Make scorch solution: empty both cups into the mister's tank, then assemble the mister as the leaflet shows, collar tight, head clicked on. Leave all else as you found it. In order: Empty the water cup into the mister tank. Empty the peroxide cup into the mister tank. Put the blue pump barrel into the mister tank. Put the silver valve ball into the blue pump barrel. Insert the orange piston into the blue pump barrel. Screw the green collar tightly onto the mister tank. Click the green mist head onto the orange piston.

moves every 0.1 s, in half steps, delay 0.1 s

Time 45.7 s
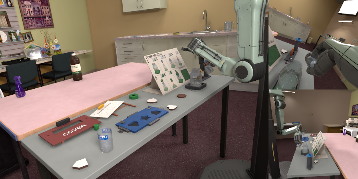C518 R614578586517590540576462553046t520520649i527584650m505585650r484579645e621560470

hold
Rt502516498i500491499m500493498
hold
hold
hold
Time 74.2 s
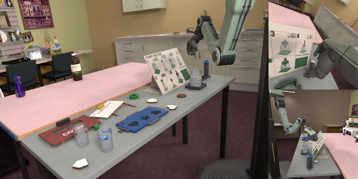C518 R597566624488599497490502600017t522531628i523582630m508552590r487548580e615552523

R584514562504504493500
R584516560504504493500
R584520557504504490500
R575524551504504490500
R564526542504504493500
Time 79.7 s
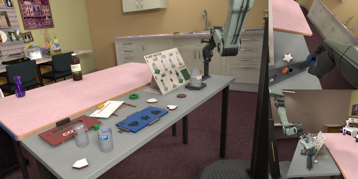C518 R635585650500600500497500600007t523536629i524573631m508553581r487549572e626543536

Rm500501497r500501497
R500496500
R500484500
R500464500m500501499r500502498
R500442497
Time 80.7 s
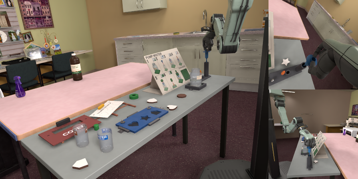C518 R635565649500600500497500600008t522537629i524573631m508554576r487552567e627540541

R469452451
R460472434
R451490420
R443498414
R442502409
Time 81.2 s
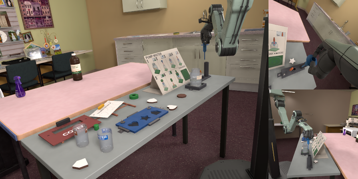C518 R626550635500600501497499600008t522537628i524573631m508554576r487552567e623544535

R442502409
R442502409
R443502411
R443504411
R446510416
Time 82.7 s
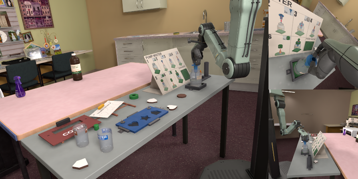C518 R599578592500600500497500600008t522537628i524573631m508554576r487552567e615561487

hold
hold
R500506500
R500512500501500501500
R501514499
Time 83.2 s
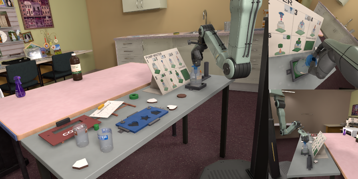C518 R599579592500600500497500600008t522537628i524573631m508554576r487552567e615561486

R501514499
R500512500
R500508500
hold
hold
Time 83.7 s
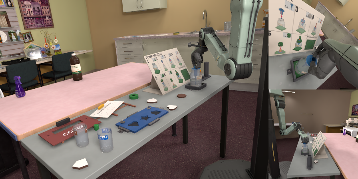C518 R599583592499600501497499600008t522537628i524573631m508554576r487552567e616561484

hold
hold
hold
hold
hold
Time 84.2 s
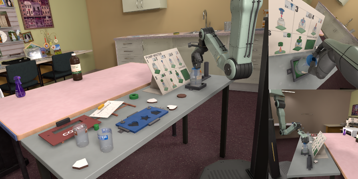C518 R599583592499600501497499600008t522537629i524573631m508554576r487552567e616561484

hold
Rt501504499i500496498
Rt500501500i500499500
Rt500499500i500501500
hold
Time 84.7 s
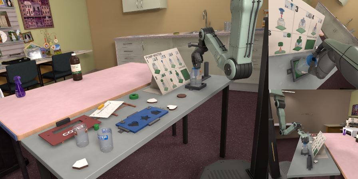C518 R599583592499600501497499600008t522536629i524573631m508554576r487552567e616561484

Rt500499500i500501500
Rt500499500
Rt500496500i500504500
Rt500493501i499508499m500499505r500498505
Rt500496500i499506499m500498509r500498506
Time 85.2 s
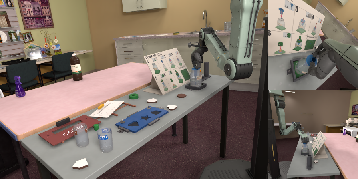C518 R599583592499600501497499600011t522535629i524575631m508554576r487552567e616561484

Rt500499500m500498509r500499506
Rt500502499m500500507r500499506
Ri500499500m500500505r500499506
Rr500498505
Rt500501500r500499503
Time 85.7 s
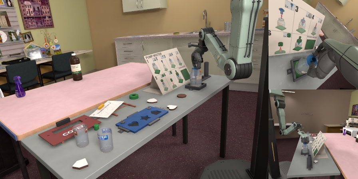C518 R599583592499600501497499600017t522531629i523582630m508552588r487549577e616561484

hold
R499496501500502500500
R499484501500504500500
R499474504500506500500t500502500i500498500
R498466511501514501500t500501500i500499500
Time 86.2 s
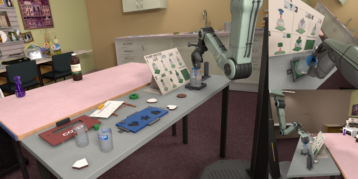C518 R598581592499600501498499600016t522531629i523581630m508552589r487548580e616561485

R497464519501522501500t500499500
R494470530501528501500t500502500i500498500
R495480538503534503500t500502499r500500499
R496492543503536503500t500499500i500500501r500500501
R499500545503536503500t500499500i500500501r500500501
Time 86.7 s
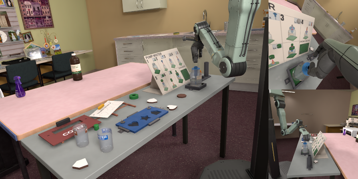C518 R598573598498600503521498598013t522533628i523578630m508552589r487548579e613560494

R504510547503536503500t500502500i500497499r500500499
R508516545504538501500t500502500i500499499r500500499
R511520542504538501500t500501500
R513524536504536501500r500500501
R517528532504536501500
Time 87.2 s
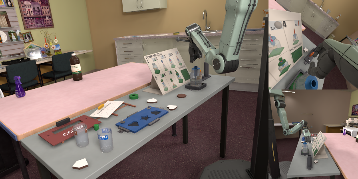C518 R599576611497600506554496584011t522534628i523578630m508552589r487548579e609558505

R520530529503536503500
R524534524503536503500
R527536521504538501500
R525538517503538500500
R525536514503536503500
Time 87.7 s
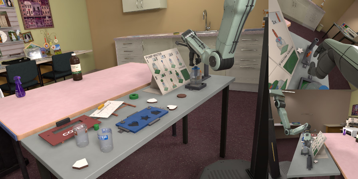C518 R605585619498599510580496560012t522534628i523578630m508552589r487548580e607555512

R527538511503536503500
R529538507504536501500
R524540503503532500500
R519538503501528501500
R511532502501520501500
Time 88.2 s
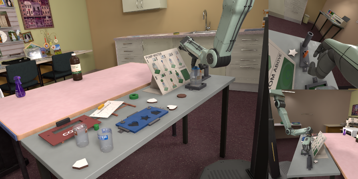C518 R612596622500599514595496530012t522534628i523578630m508552589r487548580e606553518

R507526501501512501500
R501516501
R500508500500502500500
hold
hold
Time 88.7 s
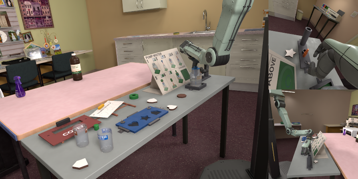C518 R614602622501599514598497519012t522534628i523578630m508552589r487548580e606552521

R499510501
R499524501
R500534503
R500540503
R500538503
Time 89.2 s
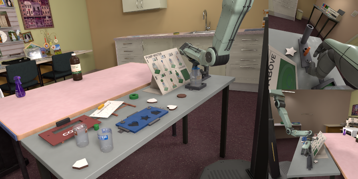C518 R614607623501599514598497519012t522534628i523578630m508552589r487548580e606552521

R501530501
R501520501
R500514500
hold
hold
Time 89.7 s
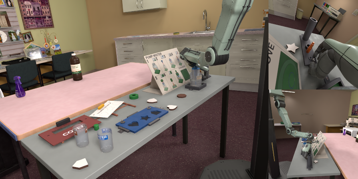C518 R614614623501599514598497519012t522534628i523578630m508552589r487548580e606551522

Rt500501501i500499501
Rt500504501i500496501
Ri500495500
Rt500504500i501494499
Ri501494499
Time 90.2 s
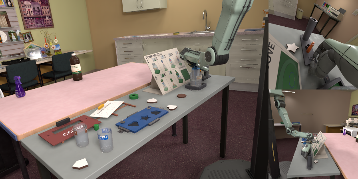C518 R614614623501599514598497519007t522537629i524575631m508552589r487548580e606551522

Ri501495500
Rt500501500i500495500
Rt500498500i500500499
Rt500500499i500499498m500500497r500500497
Ri500499499m500500496r500500496
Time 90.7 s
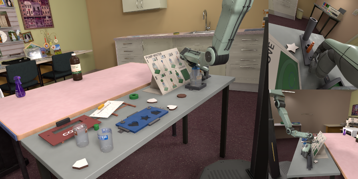C518 R614615623501599514598497519002t522539628i524569631m508552589r487548580e606551522

Rt500502500i500497500
Rm500500496r500500496
hold
R500500500t500503500m500500497r500501497
R499490499500496500500i500497499
